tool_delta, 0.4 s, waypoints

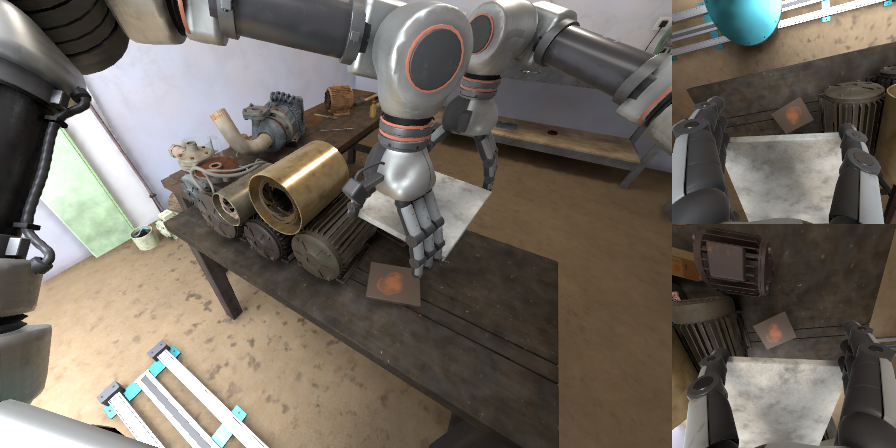R 246 276 484, 1 100 0, 84 -1 -54, 126, tips 0 -75 145, 23 74 147, 0 74 147, -23 74 146. L 79 276 290, 0 100 -1, -66 1 75, 126, tips 0 75 145, 23 -74 147, 0 -74 147, -23 -75 147. Base. Camera 594, 0 66 75, 100 0 0

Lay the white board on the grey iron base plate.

R498496579500499496500t500497499i500500500m500500500r500498501 L492497579500498499500t500502499r500501501 B500500500
